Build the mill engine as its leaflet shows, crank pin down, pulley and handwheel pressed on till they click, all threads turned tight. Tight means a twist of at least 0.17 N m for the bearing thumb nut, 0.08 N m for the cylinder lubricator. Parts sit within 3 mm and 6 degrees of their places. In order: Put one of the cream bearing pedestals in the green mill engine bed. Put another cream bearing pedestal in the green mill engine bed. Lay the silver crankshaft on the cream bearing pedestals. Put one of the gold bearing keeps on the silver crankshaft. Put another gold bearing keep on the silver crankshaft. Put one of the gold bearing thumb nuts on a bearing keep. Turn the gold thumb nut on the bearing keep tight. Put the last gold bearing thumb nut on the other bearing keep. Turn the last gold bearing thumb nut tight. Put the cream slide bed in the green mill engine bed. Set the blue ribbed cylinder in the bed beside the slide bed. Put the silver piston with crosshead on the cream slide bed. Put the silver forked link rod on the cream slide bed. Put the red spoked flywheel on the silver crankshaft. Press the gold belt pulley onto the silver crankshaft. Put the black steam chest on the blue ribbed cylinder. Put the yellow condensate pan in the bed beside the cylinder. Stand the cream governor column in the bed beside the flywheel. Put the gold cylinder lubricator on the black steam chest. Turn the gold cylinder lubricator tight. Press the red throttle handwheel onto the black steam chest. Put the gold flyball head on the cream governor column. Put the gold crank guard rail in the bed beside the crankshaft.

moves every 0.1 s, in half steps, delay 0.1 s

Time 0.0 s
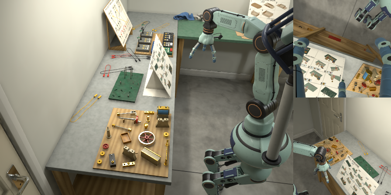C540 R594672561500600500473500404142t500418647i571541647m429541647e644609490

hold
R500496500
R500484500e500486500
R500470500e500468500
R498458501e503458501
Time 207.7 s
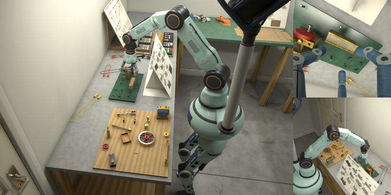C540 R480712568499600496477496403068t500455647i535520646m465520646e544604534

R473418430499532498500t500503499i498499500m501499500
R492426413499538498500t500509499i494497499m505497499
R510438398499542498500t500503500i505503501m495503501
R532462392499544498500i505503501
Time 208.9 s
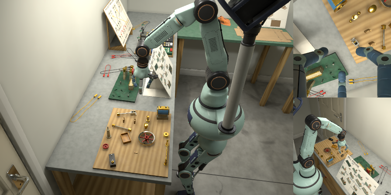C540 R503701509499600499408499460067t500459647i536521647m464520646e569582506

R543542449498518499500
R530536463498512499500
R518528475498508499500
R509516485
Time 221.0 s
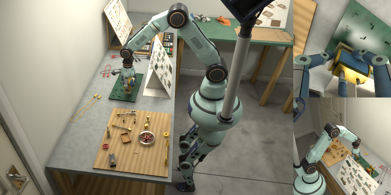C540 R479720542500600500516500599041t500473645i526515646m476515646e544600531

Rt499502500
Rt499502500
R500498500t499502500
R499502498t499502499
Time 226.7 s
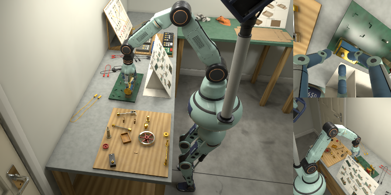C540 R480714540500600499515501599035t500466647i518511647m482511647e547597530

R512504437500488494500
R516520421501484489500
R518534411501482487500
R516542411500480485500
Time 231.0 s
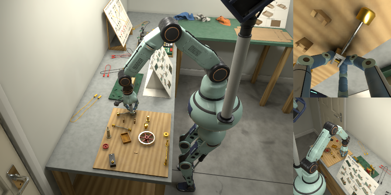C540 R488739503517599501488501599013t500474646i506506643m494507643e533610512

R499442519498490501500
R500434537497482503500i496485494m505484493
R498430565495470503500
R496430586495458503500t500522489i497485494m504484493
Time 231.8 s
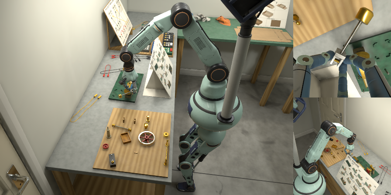C540 R486714528510599501446505584014t500474646i506506643m493506643e547596525

R493484624496436509500
R491494624498438507500
R494510617500444506500
R494522609500450506500
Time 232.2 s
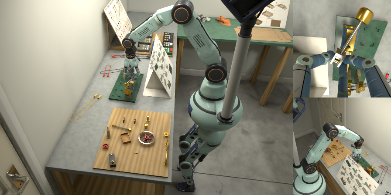C540 R485710555505600500413504550013t500474646i507506643m493506643e549596536

R495534590499460504500
R495542566501472504500
R497540542501482504500
R498534525501490502500
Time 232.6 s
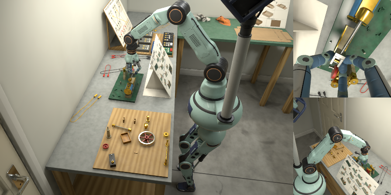C540 R483718576501600500402501520013t500474646i507506643m493506643e545603547

R501520510
R501506502500498500500
Rt500524488m502484494
hold
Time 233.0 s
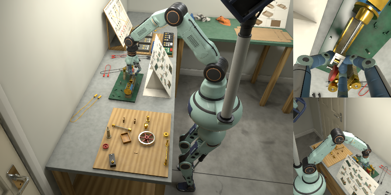C540 R483722579500600499401500517013t500474646i507506643m493506643e544604548

R498500501
R498504501502500499500
R498508501503502497500
R498508501502502493500
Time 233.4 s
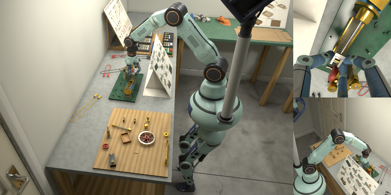C540 R483722579501600501401500517013t500474646i507506643m493506643e544605548

R496508501502502493500
R496508499503502495500
R498508499503502495500
R500510500
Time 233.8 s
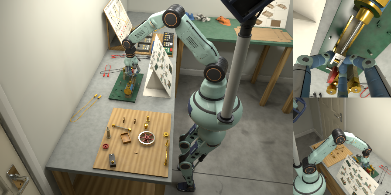C540 R482724579505600503402505518013t500474646i507506643m493506643e541607548

R500510500
R500510500
R500510500
R499506498
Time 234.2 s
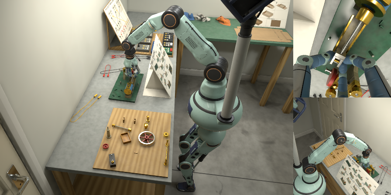C540 R482727579506600503402505519013t500474646i507506643m493506643e540609548

R501502496
R500500494
R498500494
R498500492
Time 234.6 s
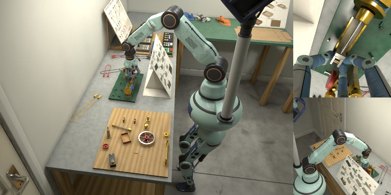C540 R482727578506600503402505519013t500474646i507506643m493506643e539609548

R500500492
R500498492
R498498492
R497500490
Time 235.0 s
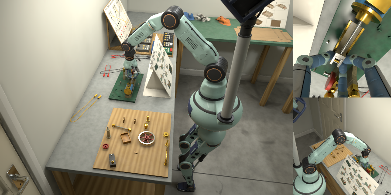C540 R482727576506600503402505519013t500474646i507506643m493506643e539609547

R499500490
R499498490
R497498490
R497500490
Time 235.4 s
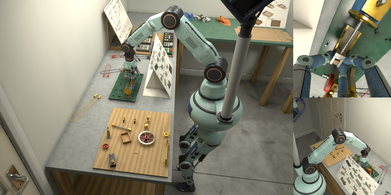C540 R482727574506600503402505519013t500474646i507506643m493506643e539608546

R497500490
R499498490
R499498490
R497498490
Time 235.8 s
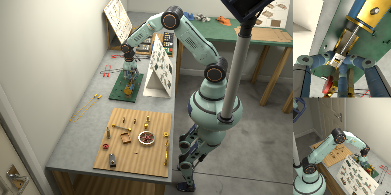C540 R481727572506600503402505519013t500474646i507506643m493506643e539608545

R497500490
R499500488
R499500488
R497498490
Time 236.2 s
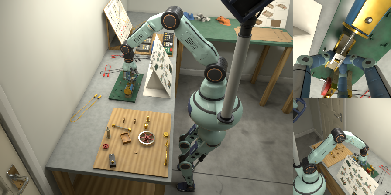C540 R481727569506600503402505518013t500474646i507506643m493506643e539608544

R498498492
hold
hold
hold
Rt500490500i505503500m495503500
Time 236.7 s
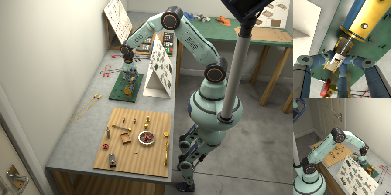C540 R481727568506600503402505519013t500474646i507506643m493506643e539608543

Rt500490499
Rt500490499i505503499m495503499
Rt500495500i505503499m495503499
R499502498t500502501i505502502m495502502
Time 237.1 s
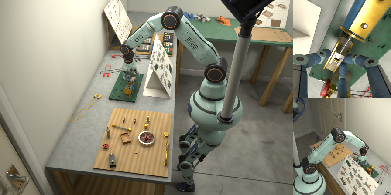C540 R480727568506600503402505519026t500464645i511508643m489508643e539608543

Rt500504501i503500503m497500503
R500500500t500504501i500499502m500499502
Ri500499502m500499502
Rt500501500
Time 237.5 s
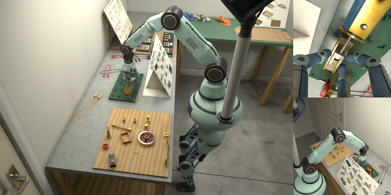C540 R480727568506600503402505519029t500467647i515509645m485509645e539608543

hold
hold
R500488500
R500474500
R502466499
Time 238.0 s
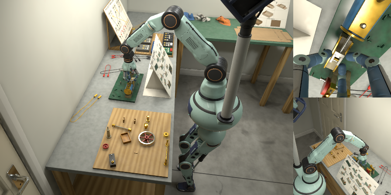C540 R480725568506600503402505519029t500468646i515509646m485509646e539607543

R502466499
R500478500
hold
hold
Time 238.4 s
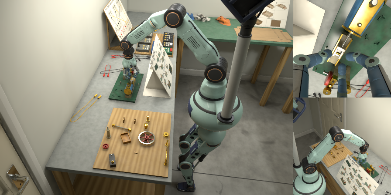C540 R481720568506600503402505519029t500468646i515509646m485509646e542604542

Rt500487500i501501500m499501500
Rt500482501
Rt500482501
Rt500485499
Rt500491499
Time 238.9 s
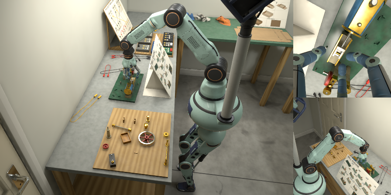C540 R481720568506600503402505519042t500451647i516509646m484510646e542604542

hold
hold
hold
hold
R499484488
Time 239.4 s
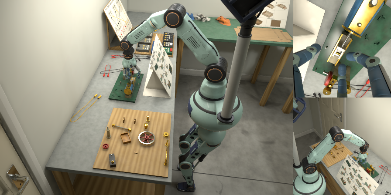C540 R481720568506600503402505519048t500442646i516510646m484510646e542604542

R499470473500502500500
R500464452
R499466432498502501500
R497472410499502502500
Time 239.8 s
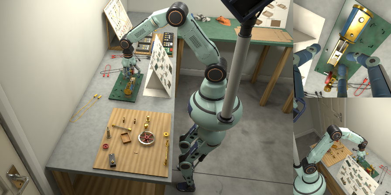C540 R480714560506600503402505519048t500442646i516510646m484510646e544601539

R496480391499504502500
R496490381499504502500
R495500379498504501500
R497510379496506501500
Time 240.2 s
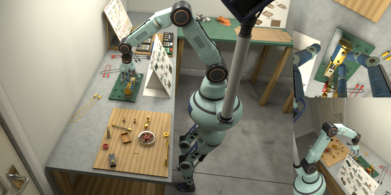C540 R480710536504600503403503522048t500442646i516510646m484510646e547597529

R496516377497506503500
R497520379499504502500
R496526377497504503500
R496530381497506503500
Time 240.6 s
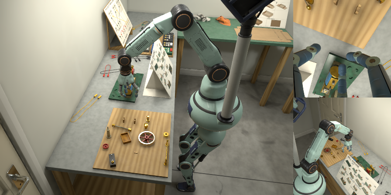C540 R479714509503600502403502526048t500442646i516510646m484510646e546597518

R496532383497506503500
R495538388
R495542396499502502500
R497540412499504502500
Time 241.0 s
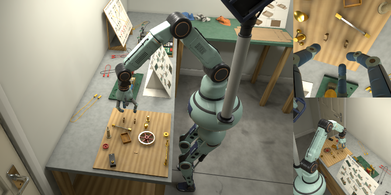C540 R478723481501600501404500530048t500442646i516510646m484510646e541604503

R498536430
R497532451
R498526469
R500516485
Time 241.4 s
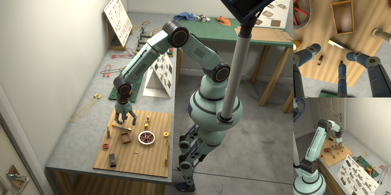C540 R478729470500600501405500531048t500442646i516510646m484510646e538609497

R499504496498500501500
R500500500
hold
R500502500
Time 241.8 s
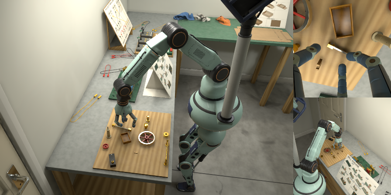C540 R478731469500600500405500531048t500442646i516510646m484510646e537610496

R498514501
R498526501498502501500
R498534501
R500536500
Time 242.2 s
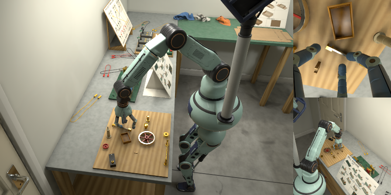C540 R478735469500600499405500532048t500442646i516510646m484510646e535613495

R500532500
R500522500
R500512500
hold
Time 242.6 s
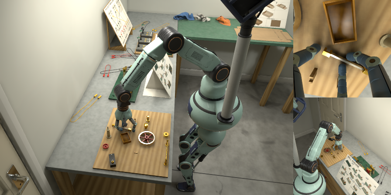C540 R478740469500600499405500532048t500442646i516510646m484510646e534615495

hold
Rt500507500i496498500m503498500
hold
Rt500506500i496498500m503498500
Rt500505500i496497500m503498500
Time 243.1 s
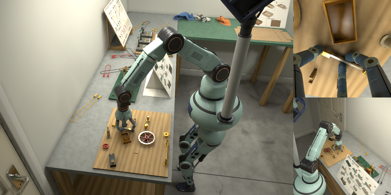C540 R478741469500600499405500532040t500448646i513508646m486508646e533616495

Rt500505500i496497500m503498500
Rt500505500i496497500m503498500
Rt500505500i496497500m504498500
Rt500501500i499500500m504498500
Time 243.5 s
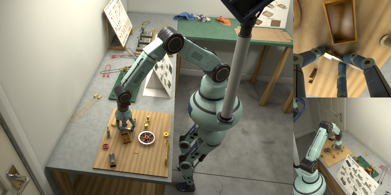C540 R478741469500600499405500532031t500453647i509505647m489507646e533616495

Rt500502500i496498498m503498498
Rt500506499i492496495m507496495
Rt500508499i489494493m509495494
Ri490495494m508496495
hold
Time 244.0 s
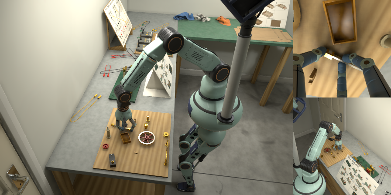C540 R478741469500600499405500532027t500456646i508504646m491505646e533616495

hold
R495484503500498500500m508497496
R487468507500496500500
R474456519501490502500
R463448533502484501500
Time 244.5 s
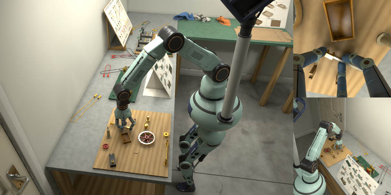C540 R476737470500600499405500530027t500456646i508504646m491505645e534614496

R457438551502476499500
R460434567500470500500
R468436583500464500500
R478440597502458499500
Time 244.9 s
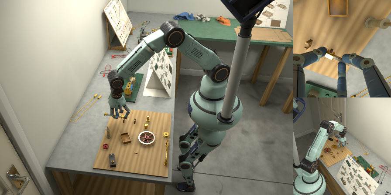C540 R467723483499600499400499510027t500456646i508504646m491505645e536609505

R491448606502454499500i490497495m509498496
R500456610500452500500
R509464613500450500500
R516470616502446499500
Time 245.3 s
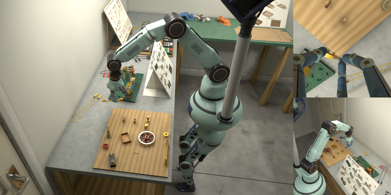C540 R465712506500600499403499475027t500457646i508505646m491506646e540603517

R522478614502446499500
R524482614502446499500
R528488615502446499500
R533494616502446501500
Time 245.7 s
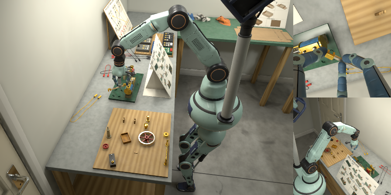C540 R469707528500600499418499442027t500457646i508505646m491506646e543599525

R534500615502448501500
R536504614502450499500
R536510613502452499500
R537516610504454499500
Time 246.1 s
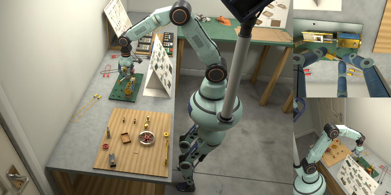C540 R476707553500600499447499415027t500457646i508505646m491506646e548597535

R535522602504462499500
R533528595502468499500
R527534578502474499500t500504499i490497495m510498495
R518534559502480499500
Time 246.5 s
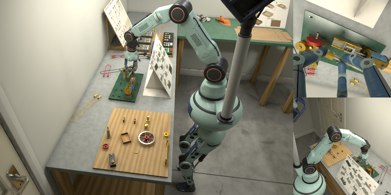C540 R484712576500600499474499403027t500457646i508505646m491506646e548599545

R511532541502486499500
R507526527502492499500
R504516514500496500500
hold
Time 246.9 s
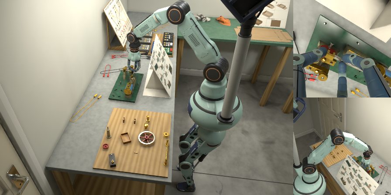C540 R487719587500600500486500401027t500457646i508505646m491506646e546604552

hold
hold
R500502500
R498506501499502498500
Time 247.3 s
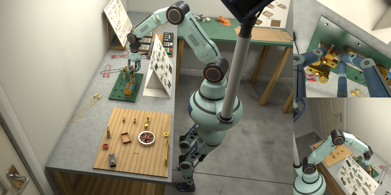C540 R487719587500600500486500401027t500457646i508505646m491506646e546604552

R498510501499502496500m510498495
R498510501499502496500
R496508501499502496500i489497495
R496508499499502496500
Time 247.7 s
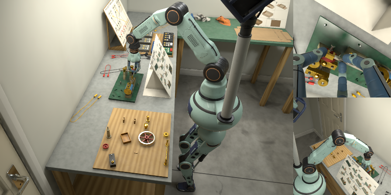C540 R487721587502600499485499401027t500457646i508505646m491506646e545605552

R498508499499502496500
R500504500i489497494
R500502500t500503500
R500506500
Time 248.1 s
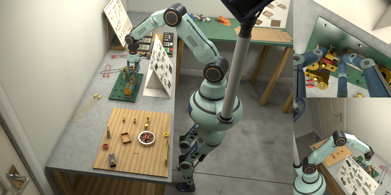C540 R486723587505600498483499401027t500457646i508505646m491506646e543607553

R500508500
R500510500i490498495
R500510500
R500510500
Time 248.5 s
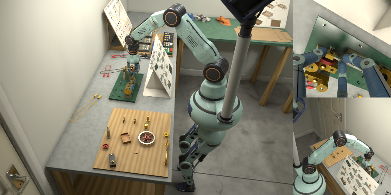C540 R486724587505600498483499401027t500457646i508505646m491506646e543608553

R500508500
R501506502m509498496
R501504502498500501500
R501504504i489497494m510498495
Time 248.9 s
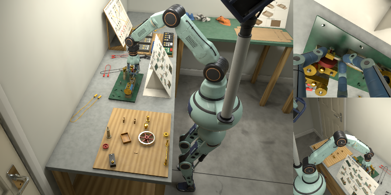C540 R486726587505600498483499401027t500457646i508505646m491506646e542609554

R501504504
hold
Ri490498495
hold
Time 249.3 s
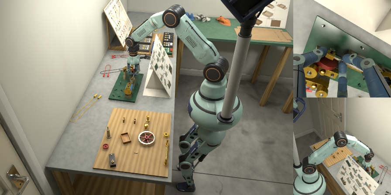C540 R487727587505600497483498401027t500457646i508506646m491507646e542609554

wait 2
R500498500502500499500
R500498500504500499500
hold
R501502502498500501500
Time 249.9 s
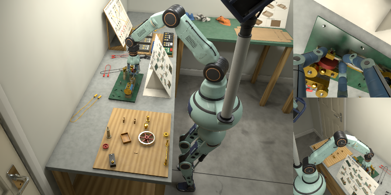C540 R487727587505600499483500401027t500457646i508506646m491507646e542609554

R501504502494500502500
R499506502492500500500
R501506502492500500500
R500506500492500502500m509498496
